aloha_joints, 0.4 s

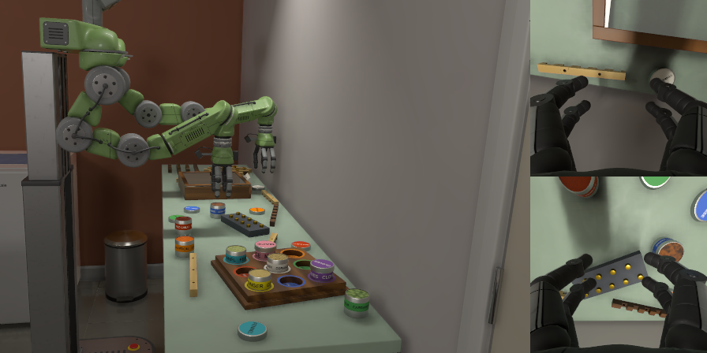R joints -7 -31 92 57 105 165 22, 443 -152 124, -1 0 -100, 0 100 0, 65, tips 18 -40 147, 18 41 147, -18 41 147, -18 -40 147. L joints 5 46 33 23 46 -128 -41, 679 248 121, 0 -1 -100, -14 99 -1, 78, tips 18 47 146, 18 -47 146, -18 -47 146, -18 47 147. Torso joints 722. Base. Camera 217 -1722 515, 23 95 -21, 97 -22 4
[0.083, 0.798, 0.582, 0.409, 0.804, -2.237, -0.716, 0.62, 0.018, 0.047, 0.146, 0.018, -0.047, 0.146, -0.018, -0.047, 0.146, -0.018, 0.047, 0.147, -0.119, -0.542, 1.602, 1.002, 1.828, 2.881, 0.376, 0.51, 0.018, -0.040, 0.147, 0.018, 0.041, 0.147, -0.018, 0.041, 0.147, -0.018, -0.040, 0.147, 0.722, 0.000, 0.000, 0.000]

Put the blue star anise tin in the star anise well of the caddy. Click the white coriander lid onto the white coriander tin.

[0.079, 0.795, 0.587, 0.410, 0.804, -2.240, -0.711, 0.62, 0.018, 0.047, 0.146, 0.018, -0.047, 0.146, -0.018, -0.048, 0.146, -0.018, 0.048, 0.146, -0.114, -0.544, 1.602, 1.005, 1.831, 2.880, 0.373, 0.52, 0.018, -0.040, 0.147, 0.018, 0.041, 0.147, -0.018, 0.041, 0.147, -0.018, -0.041, 0.147, 0.722, 0.004, 0.067, 0.001]
